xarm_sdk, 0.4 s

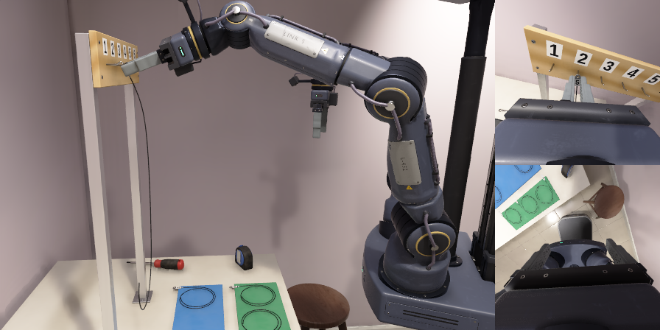R 336 -55 1233, 0 0 -100, 0 -100 0, 110. L 629 442 1403, 84 39 -36, 48 -86 17, 10. Camera 175 1049 1395, 32 -92 -24, -94 -34 1
right.set_servo_cartesian([335.9, -54.9, 1232.8, 179.9, 0.1, 0.0])
right.set_gripper_position(850)
left.set_servo_cartesian([628.9, 441.8, 1403.1, 154.6, -66.2, 52.4])
left.set_gripper_position(74)

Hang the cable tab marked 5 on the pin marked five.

right.set_servo_cartesian([335.9, -55.0, 1232.8, 180.0, 0.1, 0.0])
left.set_servo_cartesian([625.4, 440.0, 1404.7, 157.8, -63.3, 49.6])
left.set_gripper_position(57)
